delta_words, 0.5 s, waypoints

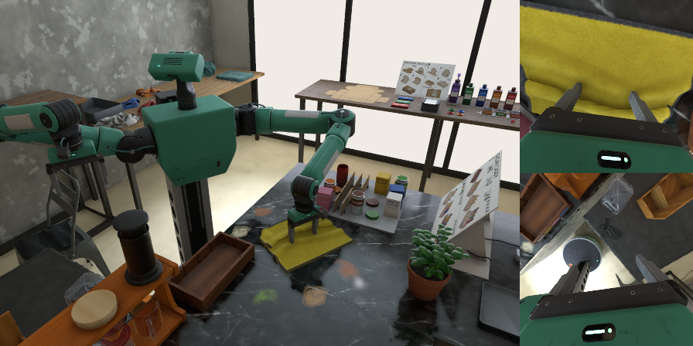R -511 508 859, 0 100 0, -87 0 -49, 110. L 134 845 1033, 0 100 0, -87 0 -49, 90. Base. Camera 863, -1 49 87, 100 3 0

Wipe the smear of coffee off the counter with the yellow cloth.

R left 1 away 1 L down 4 tipaway 0 close 10 B500500500
